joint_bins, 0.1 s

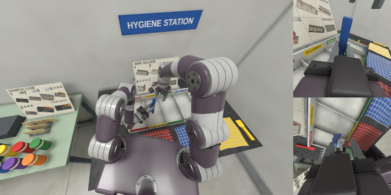R joints -25 32 -10 110 0 48 61, 423 -23 316, -1 -1 -100, -59 -81 1, 53. L joints -4 50 55 100 -40 -110 -15, 413 30 193, 76 -66 0, -66 -76 1, 23. Torso joints 831. Base. Camera 14 11 870, 57 9 -82, 16 -99 0

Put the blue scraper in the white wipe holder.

124 133 129 124 128 127 135 134 128 128 128 128 128 128 128 36 128 128 128 128
